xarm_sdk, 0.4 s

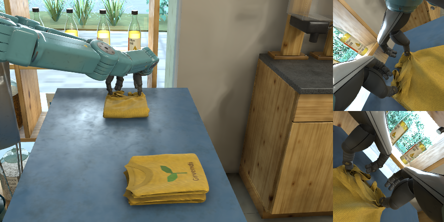R 672 -36 848, 12 13 -98, 51 84 17, 33, tips 15 23 124, 22 71 125, 4 71 125. L 589 18 849, 6 2 -100, -96 -28 -6, 32, tips 15 -23 124, 21 -70 125, 4 -71 126. Base. Camera -195 -1051 1417, 64 62 -45, 71 -70 5
right.set_servo_cartesian([672.4, -35.9, 848.5, 170.2, 2.1, 148.2])
right.set_gripper_position(290)
right.move_thumb(14.9, 23.0, 124.3)
right.move_index(21.5, 70.5, 125.2)
right.move_middle(4.0, 71.1, 124.9)
left.set_servo_cartesian([588.5, 18.1, 849.0, -176.5, -0.1, -73.5])
left.set_gripper_position(287)
left.move_thumb(14.7, -23.2, 124.4)
left.move_index(20.9, -70.5, 125.3)
left.move_middle(4.1, -70.7, 125.5)
base.move(0.0, 0.0, 0.0)

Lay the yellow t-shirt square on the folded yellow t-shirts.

right.set_servo_cartesian([673.8, -35.4, 850.6, 169.8, 2.0, 148.2])
right.set_gripper_position(325)
right.move_thumb(15.0, 21.3, 124.3)
right.move_index(21.5, 72.5, 125.2)
right.move_middle(4.1, 72.3, 124.9)
left.set_servo_cartesian([589.0, 19.0, 850.9, -176.2, 0.0, -73.6])
left.set_gripper_position(320)
left.move_thumb(14.8, -21.3, 124.4)
left.move_index(20.9, -72.6, 125.4)
left.move_middle(4.1, -72.8, 125.5)
base.move(-0.1, -0.1, 0.0)
